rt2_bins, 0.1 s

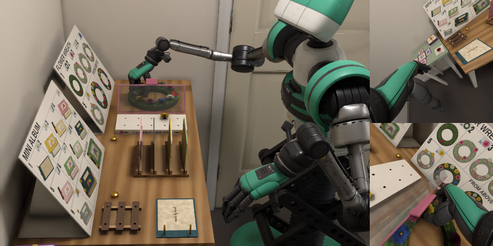R 586 -398 50, -2 9 -100, 97 26 1, 20, tips 15 22 124, 15 69 126, 6 45 63, -10 43 56, -22 41 51. L 360 473 206, 0 0 -100, -100 0 0, 96, tips 15 12 123, 21 -106 124, 4 -106 125, -13 -107 122, -28 -104 102. Base. Camera 630 1263 924, -12 -85 -52, -99 12 3

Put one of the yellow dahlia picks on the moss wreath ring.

0 124 127 130 128 128 128 185 128 128 128 128 128 128 128 128 130 128 129 130 129 128 130 128 128 128 128 128 128 0 128 128 128 128 128 128 128 128 128 128 128 128 128 128 128 128 128 128
